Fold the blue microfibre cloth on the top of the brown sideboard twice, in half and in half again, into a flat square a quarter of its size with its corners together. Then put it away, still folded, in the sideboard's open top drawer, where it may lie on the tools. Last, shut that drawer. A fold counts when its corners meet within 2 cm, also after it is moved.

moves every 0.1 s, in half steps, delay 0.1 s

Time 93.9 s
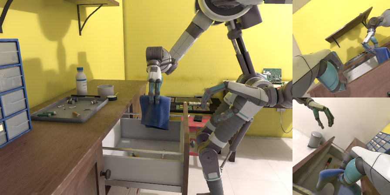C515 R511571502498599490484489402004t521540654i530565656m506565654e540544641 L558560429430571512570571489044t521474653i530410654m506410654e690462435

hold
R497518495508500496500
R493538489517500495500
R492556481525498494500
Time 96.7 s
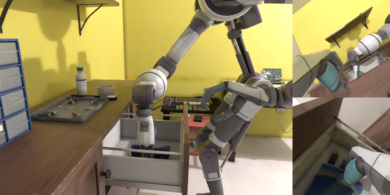C515 R503615458508591541485542410004t521540654i530565655m506564654e528541567 L558560429430571512570571489044t521474653i530410654m506410654e690462435

hold
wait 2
R500496503 Lt500499500
R500492503t501515496i500492497m500499499 Lt500496500i500504500m500503500
R498486493t500504498i500508501m500510500 Lm500504500
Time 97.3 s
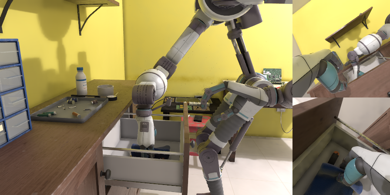C515 R503615458508591541485542410004t521540654i530565655m506564654e528541568 L558560428430571512570571489044t521474653i530410654m506410654e690462435

R497480482t500493499i500517500m500513500 Lt500497499i500501500m500501500
R497466475497498500500t500490499i500518500m500518500e488484486 L500506500t501488498i500506499m500503500
R499452479493498502500t500488500i500517498m500514500e485488503 L498514499t500500499i500501500m500499500
R504424501481500505500t500494500i500507499m500508500e487502548 L494528501t500494499i500505499m500503499
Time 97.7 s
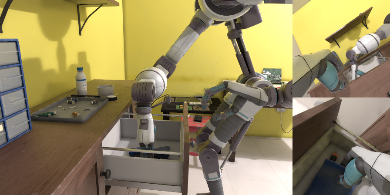C515 R502611456507591541486542410024t521535653i530580656m506579654e526540566 L558560429430571512570571489034t522468653i530414654m506413654e690463435

R512404527471500505500t500499500i500501499m500502500e486512594 L493542502498500499500t499505501i500498500m500501500
R512392546467500507500e466494619 L492550504i500498501
R513392551468500505500e466488616 L490552502
R506396556473500504500i500499500e460472611 L490552500500498500500
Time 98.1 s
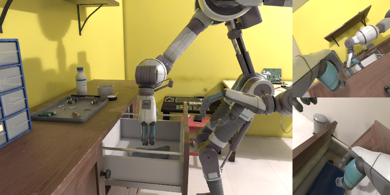C515 R504596457504596527485527405036t521530653i530587654m506586654e522540581 L557567429430571512570571488031t521467653i530416654m506415654e689470434

R501400562478500502500e459462606 L491552498
R496402569482500501500e467462599 L492550501
R491408575486500499500 L492548501498500499500
R484412577487500500500 L493546502
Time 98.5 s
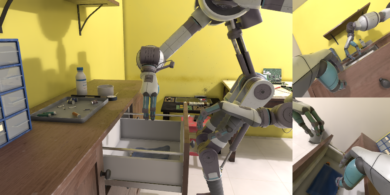C515 R505572469499600507484507401035t521530653i530586654m506586654e515533603 L555579429430570511569571489035t521469653i530414655m506414654e686480434

R477416579489500501500 L494546501
R471426584490500500500 L493546499
R464434589493502499500 L493544499
R456444596494506501500e520486587 L492542501
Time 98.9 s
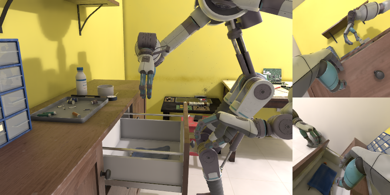C515 R502557483499600498484498401035t521530653i530586654m506586654e514529622 L554587429430570511569571489035t521470653i530414655m506414654e683488434

R456454600494512501500 L494542501
R457466601496518499500 L493540502
R458474597497520500500 L494538501
R466484578497516500500 L494530501
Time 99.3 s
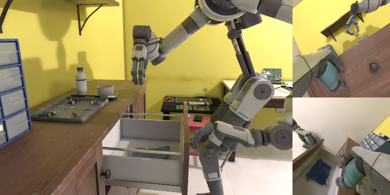C515 R493546502498600493479493403035t521530653i530586654m506586654e519526640 L552596429430570511570571489035t521470653i530414655m506414654e680495434

R475490557497512500500 L497522500
R488494531500508500500 L498512499
hold
hold
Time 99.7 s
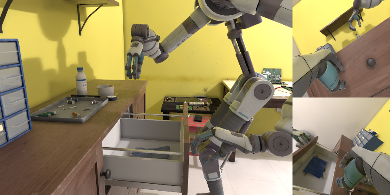C515 R487542516497600491468490406035t521530653i530586654m506586654e524524651 L551602430430570511570571489035t521470653i530414655m506414654e678499434

hold
hold
hold
R500500500
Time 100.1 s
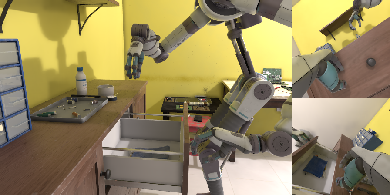C515 R487542517497600492467491406035t521530653i530586654m506586654e524524651 L551602429430571511570571489035t521470653i530414655m506414654e678499434

hold
hold
hold
hold
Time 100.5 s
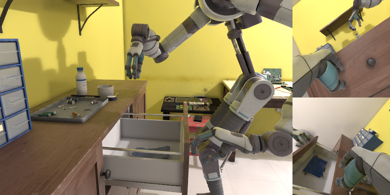C515 R487542517497600492468491406035t521530653i530586654m506586654e524524651 L551602429430571511570571489035t521470653i530414655m506414654e678499434

R505516517493498502500
R511536532488494503500
R519558553481492505500 L502498501
R520568565474490507500
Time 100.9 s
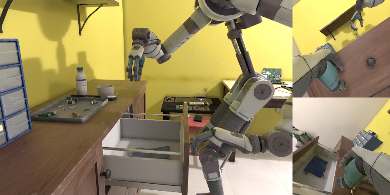C515 R488547521496599486470485406035t521530653i530586654m506586654e529526656 L551602429430571511570571489035t521470653i530414655m506414654e678499434

R522576572471490507500
R520574567473492509500e600492586
R516562554478494505500e574484564
R511546537485494503500
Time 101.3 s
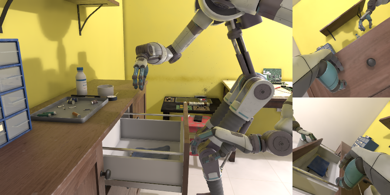C515 R493561534492594467478466408035t521530653i530586654m506586654e551527674 L552602430430571511570571489035t521470653i530414655m506414654e679499434

R505522519
R502510507497498500500 L501502498
hold
hold
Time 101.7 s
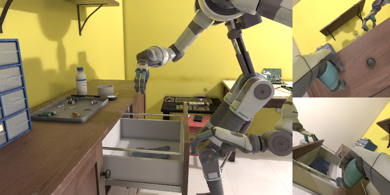C515 R494565537492592462481461410035t521530653i530586654m506586654e557525679 L552602430430571511570571488035t521470653i530414655m506414654e678499434

hold
hold
hold
R500500497
hold
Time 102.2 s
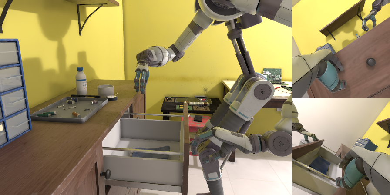C515 R494566537492592462481461410035t521530653i530586654m506586654e557525679 L552602429430571511570571489035t521470653i530414655m506414654e678499434

hold
hold
R502508514497502500500
R504516524494502501500
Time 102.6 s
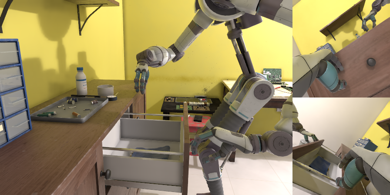C515 R494566537492592462481461410035t521530653i530586654m506586654e557525679 L552602429430571511570571489035t521470653i530414655m506414654e679499434

R505520529493500502500
R506518525493500502500
R503512515
hold
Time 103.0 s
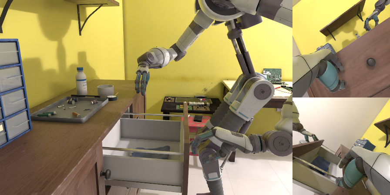C515 R495569542491590458481457412035t521530653i530586654m506586654e562524683 L552602429430571511570571489035t521470653i530414655m506414654e679499434

hold
hold
R503494480503500500500t500496500i500504500m500504500
R508484455507500498500t500492500i500508500m500507500
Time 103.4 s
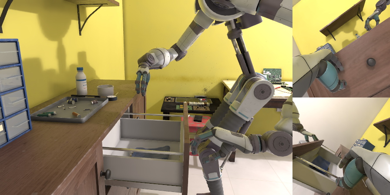C515 R495569542491590458481457412035t521530653i530586654m506586654e563524683 L552602429430571511570571489035t521470653i530414655m506414654e678499434

R514476429512498497500t500490500i500510500m500510500
R515472414515498497500t500489500i500511500m500510500
R517474406514498498500t500489500i500511500m500511500
R516480403512498497500t500489500i500511500m500511500
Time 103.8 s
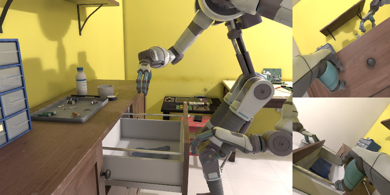C515 R497566530493593464481463409056t521520653i530597654m506597654e555529674 L552602429430571511570571489035t521470653i530414655m506414654e679499434

R515492402512498497500t500489500i500510500m500511500
R512504402510498498500t500489500i500510500m500510500
R508516404508496499500t500489500i500510500m500510500
R508526407506496499500t500489500i500511500m500510500
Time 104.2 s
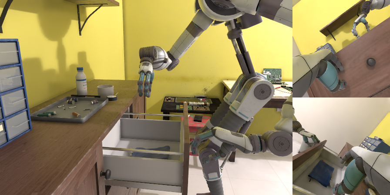C515 R500564510495596472481472406084t521506653i530611655m506611654e544538655 L552602429430571511570571489035t521470653i530414655m506414654e679499434

R509532409506498499500t500489500i500508500m500511500
R508538414506498499500t500490499i500510499m500511500
R507546421506498499500t501492499i500509499m500509500
R505558430
